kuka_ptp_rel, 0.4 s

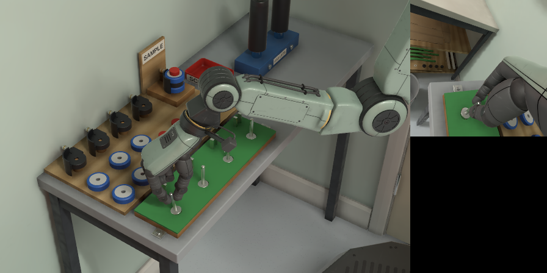R joints -27 12 100 3 -78 -5, 560 279 65, -6 -3 -100, 85 53 -7, 0, tips 19 44 148, 22 66 150, 8 54 76, -13 52 67. Torso joints 632. Base. Camera 195 1219 1071, 23 -73 -64, -96 -29 0

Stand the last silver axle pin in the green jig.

PTP_REL {A1 0.39, A2 -5.85, A3 4.24, A4 0.83, A5 9.51, A6 -0.77}
GRIP(0.1)
